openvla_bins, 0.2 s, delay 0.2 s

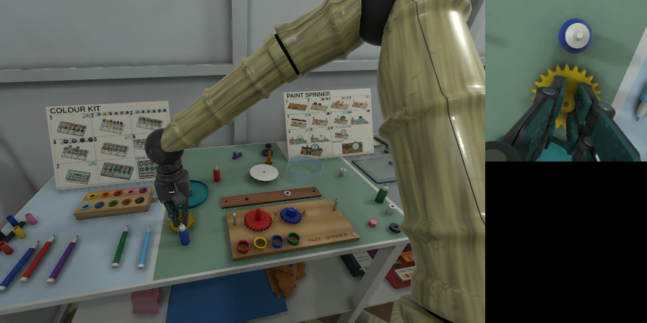R -182 161 615, 0 84 54, -98 10 -15, 13. Base. Camera 1304, 0 -84 -54

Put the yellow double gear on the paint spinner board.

131 114 119 128 128 128 0 128 128 128
